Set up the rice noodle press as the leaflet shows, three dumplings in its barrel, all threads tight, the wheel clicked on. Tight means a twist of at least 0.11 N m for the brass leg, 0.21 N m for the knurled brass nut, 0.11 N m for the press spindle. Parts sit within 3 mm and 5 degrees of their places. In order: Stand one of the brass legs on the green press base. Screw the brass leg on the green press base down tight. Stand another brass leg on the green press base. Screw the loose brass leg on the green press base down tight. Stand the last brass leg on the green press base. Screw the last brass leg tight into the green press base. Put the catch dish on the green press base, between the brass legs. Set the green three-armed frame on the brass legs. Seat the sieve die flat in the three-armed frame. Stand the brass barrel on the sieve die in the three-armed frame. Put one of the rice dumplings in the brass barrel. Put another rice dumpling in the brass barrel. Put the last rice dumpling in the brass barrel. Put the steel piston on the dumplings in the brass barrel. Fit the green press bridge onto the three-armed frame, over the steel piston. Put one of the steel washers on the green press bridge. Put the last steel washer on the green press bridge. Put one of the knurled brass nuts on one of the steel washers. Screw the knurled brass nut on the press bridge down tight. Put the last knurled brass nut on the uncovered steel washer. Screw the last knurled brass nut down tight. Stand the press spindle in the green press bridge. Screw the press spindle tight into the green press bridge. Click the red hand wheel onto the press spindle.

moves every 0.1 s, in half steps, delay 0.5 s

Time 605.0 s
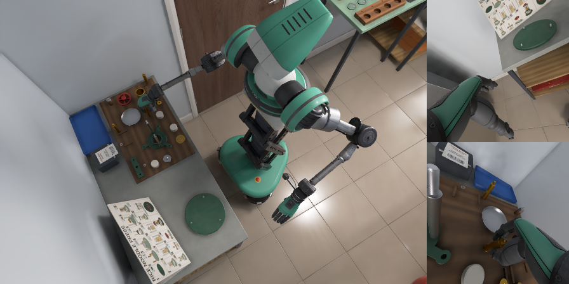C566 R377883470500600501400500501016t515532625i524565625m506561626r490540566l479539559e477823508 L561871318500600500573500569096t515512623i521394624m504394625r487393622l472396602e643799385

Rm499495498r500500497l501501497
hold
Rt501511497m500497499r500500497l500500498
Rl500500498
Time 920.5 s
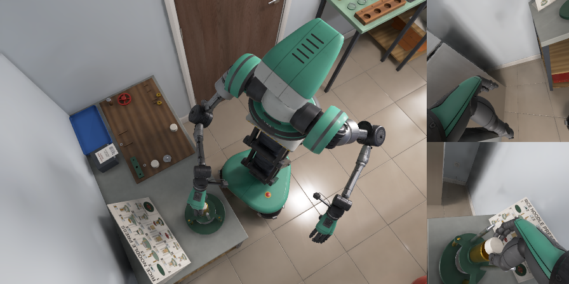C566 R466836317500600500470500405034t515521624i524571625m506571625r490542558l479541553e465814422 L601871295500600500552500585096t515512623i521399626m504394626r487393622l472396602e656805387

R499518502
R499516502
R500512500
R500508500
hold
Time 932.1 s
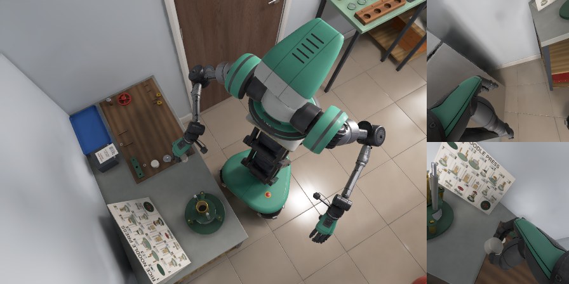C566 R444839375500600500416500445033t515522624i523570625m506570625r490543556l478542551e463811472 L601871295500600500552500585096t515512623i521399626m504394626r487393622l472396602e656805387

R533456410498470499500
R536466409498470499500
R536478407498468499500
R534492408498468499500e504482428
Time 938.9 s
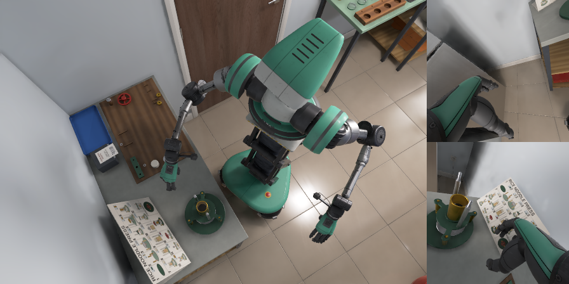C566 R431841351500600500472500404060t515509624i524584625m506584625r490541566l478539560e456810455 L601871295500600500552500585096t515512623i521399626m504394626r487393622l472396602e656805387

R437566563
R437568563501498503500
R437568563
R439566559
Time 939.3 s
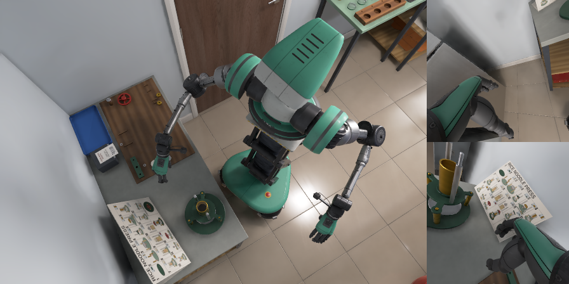C566 R417856364500600500472500404060t515509624i524584625m506584625r490541566l478539560e458809464 L601871295500600500552500585096t515512623i521399626m504394626r487393622l472396602e656805387

R445560553
R456552544
R467538534
R478528521502500501500
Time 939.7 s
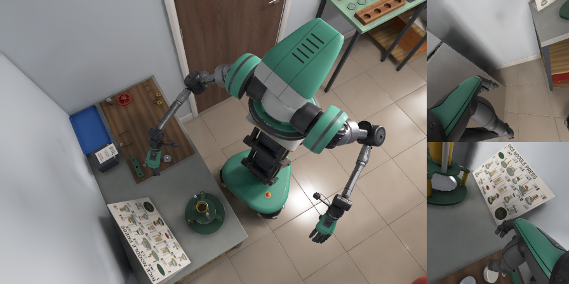C566 R403871377500600500473500404060t515509624i524584625m506584625r490541566l478539560e459809467 L601871295500600500552500585096t515512623i521399626m504394626r487393622l472396602e656805387

R489514511
hold
hold
hold
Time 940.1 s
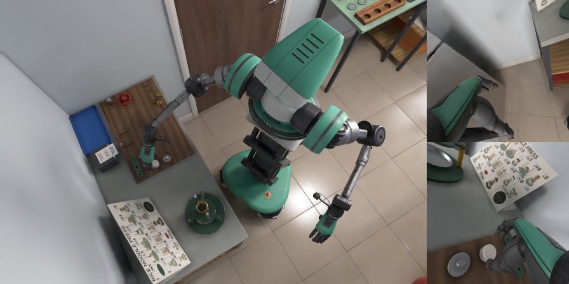C566 R393882387500600499473499404060t515509624i524584625m506584625r490541566l478539560e459811463 L601871295500600500552500585096t515512623i521399626m504394626r487393622l472396602e656805387

hold
hold
hold
R501506498
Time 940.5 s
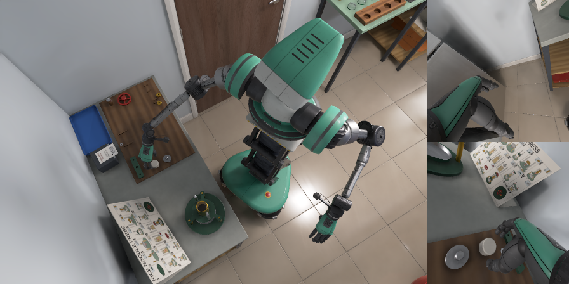C566 R392884388500600500473500404060t515509624i524584625m506584625r490541566l478539560e459812461 L601871295500600500552500585096t515512623i521399626m504394626r487393622l472396602e656805387

R503514497
R504524495
R504530495t500503500i500497500m500497500
R503528497i500498500m500498500
R500522500t500508500i500496500m500496500r500500498l501501498
Rt500501500i500499500m500499500r500499500l501500500
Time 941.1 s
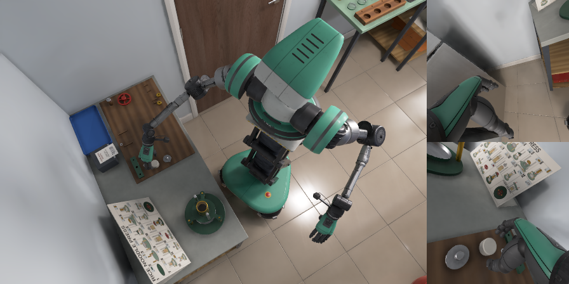C566 R392886388500600500473500404060t515509624i524584625m506584625r490541566l478539560e459812461 L601871295500600500552500585096t515512623i521399626m504394626r487393622l472396602e656805387

R500502500t500504500i500497500m500497500r500500499l501500499
Rt500498500i500499500m500499500r500500501l500500501
Rt500502500i500497500m500497500
R500500500t500504500i500495500m500495500
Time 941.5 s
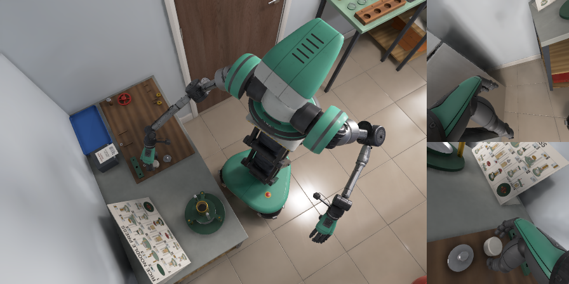C566 R393892387500600500473500404055t515513625i524582625m506582625r490541566l478539559e460814457 L601871295500600500552500585096t515512623i521399626m504394626r487393622l472396602e656805387

Rm500495500
Rt500504500i500495500m500495500
Rt500504500i500495500m500495500
Rt500504500i500495500m500495500
Rt500500499i500499500m500499500
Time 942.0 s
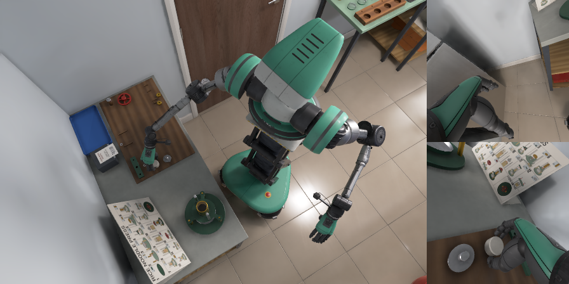C566 R393892387500600500473500404048t515516625i524578625m506578625r490540566l479539560e460814457 L601871295500600500552500585096t515512623i521399626m504394626r487393622l472396602e656805387

Rt500505499i500499499m500499499r500500499l500500499
Rt500510498i499497499m500497498r500500497l500500497
Rl501500497
Ri499496500m500496499r500500497
Rt501507499r500500497l501501498
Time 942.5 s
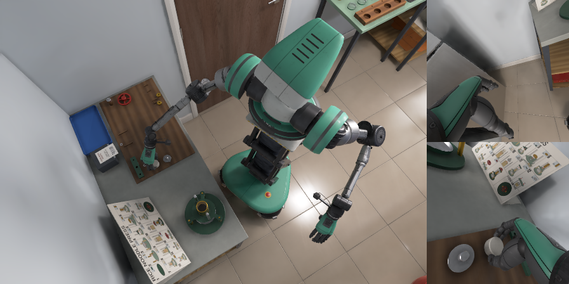C566 R393892387500600500473500404039t515518625i524573626m506573626r490540566l479539560e460814457 L601871295500600500552500585096t515512623i521399626m504394626r487393622l472396602e656805387

Ri500495499m500495499l501500498
Rt501507499r500500497l500500498
Rr500500497l500500498
hold
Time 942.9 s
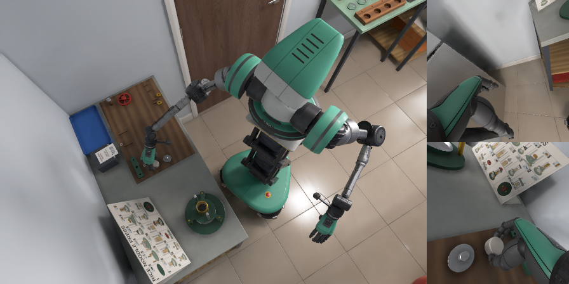C566 R393892387500600500473500404037t515521624i523573625m506573625r490540563l479539557e460814457 L601871295500600500552500585096t515512623i521399626m504394626r487393622l472396602e656805387

R500498500t500508499r500501497l500501498
R501488498
R503476497
R510464491r500501499l500501499
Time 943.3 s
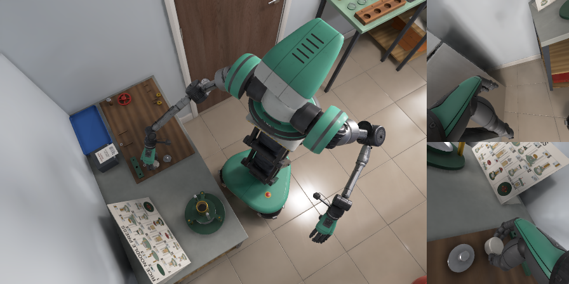C566 R393892387500600500473500404036t515521624i524571625m506572625r490540560l479540554e460814457 L601871295500600500552500585096t515512623i521399626m504394626r487393622l472396602e656805387

R518452482
R530440469
R538434460t501507499r499501499
R548432453e493480523
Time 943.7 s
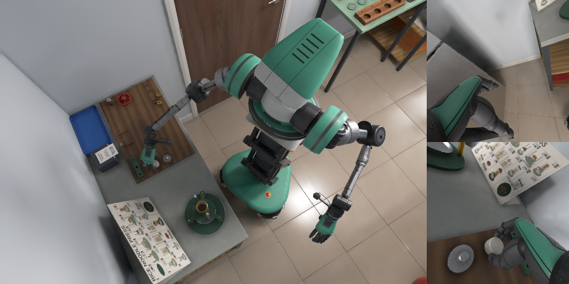C566 R393890387500600500473500404035t515522624i524571625m506571625r490541557l478541552e460814458 L601871295500600500552500585096t515512623i521399626m504394626r487393622l472396602e656805387

R553430446498500499500
R556428443
R558430444
R555430445
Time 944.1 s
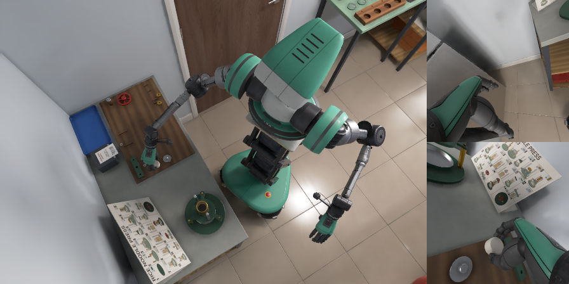C566 R399877381499600500473500404034t515522624i524571625m506571625r490542556l478542551e459811465 L601871295500600500552500585096t515512623i521399626m504394626r487393622l472396602e656805387

R555430445499502497500
R556430443
R558430444
R556428443
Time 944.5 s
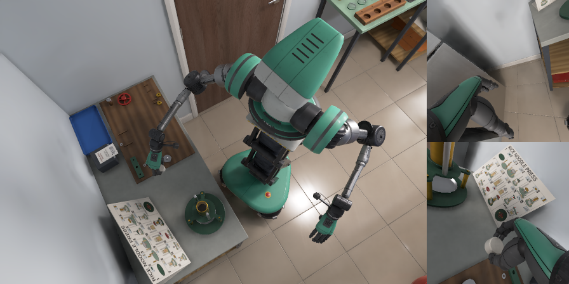C566 R411862370499600500473500404034t515522624i524571625m506571625r490542556l478542551e458808466 L601871295500600500552500585096t515512623i521399626m504394626r487393622l472396602e656805387

R555430445
R557430446
R558430444501500498500
R556432443
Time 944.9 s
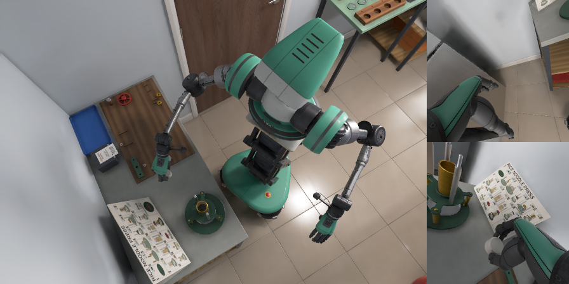C566 R424847358500600500471500404034t515522624i524571625m506571625r490542556l478542551e456808461 L601871295500600500552500585096t515512623i521399626m504394626r487393622l472396602e656805387

R559438442
R561448441
R565460438500502500500
R569478433
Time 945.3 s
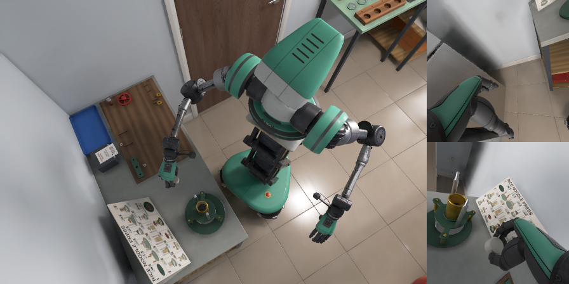C566 R436831346500600500471500404034t515522624i524571625m506571625r490542556l478542551e455808449 L601871295500600500552500585096t515512623i521399626m504394626r487393622l472396602e656805387

R569492433
R562508439
R553524451
R539540464
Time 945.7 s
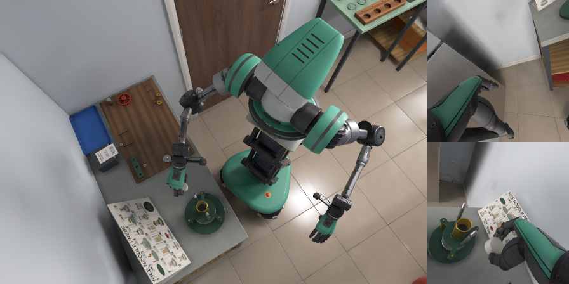C566 R449820333500600500471500404034t515522624i524571625m506571625r490542556l478542551e455808434 L601871295500600500552500585096t515512623i521399626m504394626r487393622l472396602e656805387

R527552477
R513554490
R503550499
R499540502
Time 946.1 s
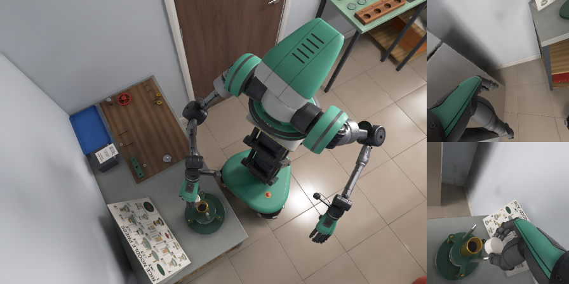C566 R463821320500600500470501405034t515522624i524571625m506571625r490542556l478542551e460808421 L601871295500600500552500585096t515512623i521399626m504394626r487393622l472396602e656805387

R500528500
R500516500
hold
hold
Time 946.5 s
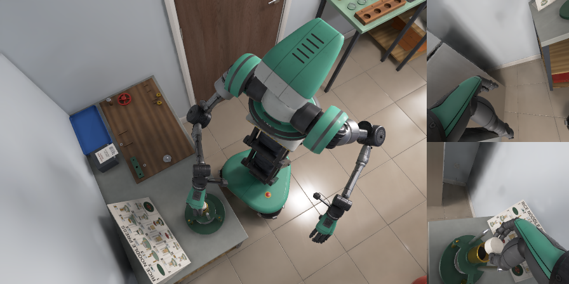C566 R466832317500600500470500405034t515522624i524571625m506571625r490542556l478542551e463812420 L601871295500600500552500585096t515512623i521399626m504394626r487393622l472396602e656805387

hold
hold
hold
hold
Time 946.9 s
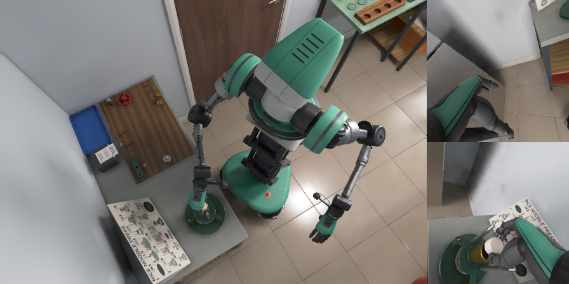C566 R466837317500600500470500405034t515522624i524571625m506571625r490542556l478542551e464813421 L601871295500600500552500585096t515512623i521399626m504394626r487393622l472396602e656805387

R499502502
R498506506
R497512507
R498516506
R500518504
R499516502
R500512500
R500508500
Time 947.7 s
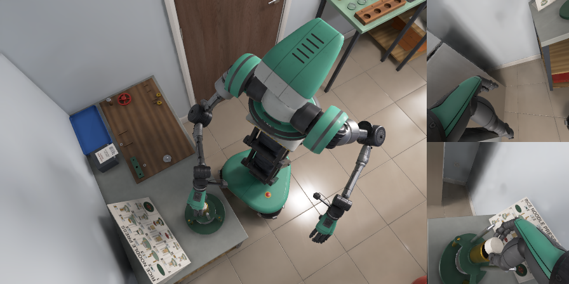C566 R466838318500600500470500405034t515522624i524571625m506571625r490542556l478542551e464814423 L601871295500600500552500585096t515512623i521399626m504394626r487393622l472396602e656805387

hold
R500502500t500506499m500497500
R500502500t500502500i500499500m500499500
R502502501t500499500i500501500m500501500
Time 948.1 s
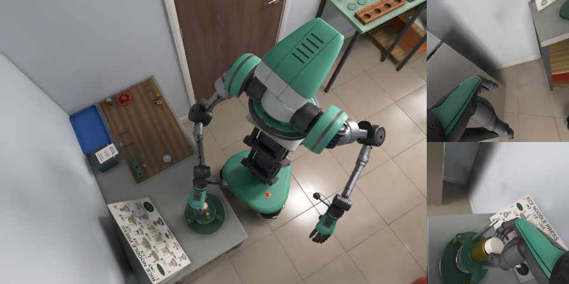C566 R466841318500600500470500405034t515522624i524571625m506571625r490542556l478542551e465815424 L601871295500600500552500585096t515512623i521399626m504394626r487393622l472396602e656805387

Rt500499500i500502500m500502500
Rt500498500i500502500m500502500
Rt500498500i500503500m500503500
Rt500494500i500506500m500506500r500499502l500499502
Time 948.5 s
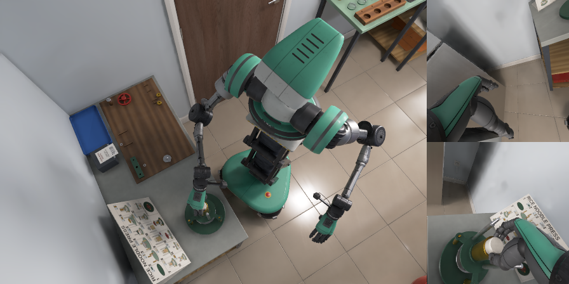C566 R466842318500600500470500405034t515522624i524571625m506571625r490542556l478542551e465815424 L601871295500600500552500585096t515512623i521399626m504394626r487393622l472396602e656805387

Rt500494500i500506500m500506500r501497503l500498504
Rt500495500r500498506l500499503
Rm500502500r500499504l501498503
Rm500501500r500500503l501498503
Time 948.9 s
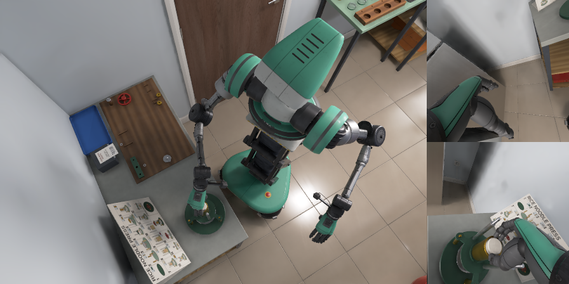C566 R466843318500600500470500405038t515520624i524573625m506573625r490542556l478542551e465815424 L601871295500600500552500585096t515512623i521399626m504394626r487393622l472396602e656805387

Rr500500502l501499503
Ri500501500r500500502
Rr500500502l501500502
Rr500500502l500500502
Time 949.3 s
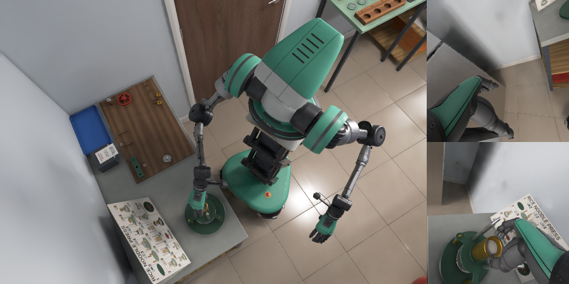C566 R466842318500600500470500405050t515514624i524579625m506579625r490540561l478540555e465815424 L601871295500600500552500585096t515512623i521399626m504394626r487393622l472396602e656805387

Rr500500502
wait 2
R500498500t500501500i500499500
R500488500t500506500i500494500m500494500e493492497
R500474500t500512500i500488500m500488500
